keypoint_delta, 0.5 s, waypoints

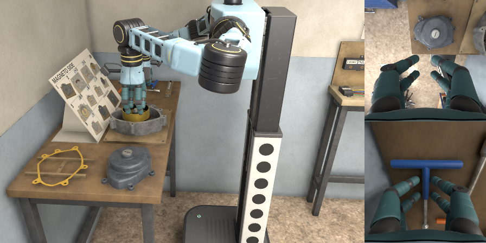R -201 665 1704, 0 100 3, -13 4 -99, 19, tips 19 -18 131, 19 17 131, -19 18 131, -19 -18 131. L -137 413 857, 0 100 0, 6 0 100, 23, tips 18 20 131, 19 -19 131, -19 -20 131, -19 20 131. Base. Camera 1520, 0 47 88, 100 0 0

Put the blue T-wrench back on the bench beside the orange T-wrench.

R501498500500500512496500488t500496500i500509500m500506500r500497500 L500500501501500503500500494t500499500i500500500m500500500r500501500 B500500500
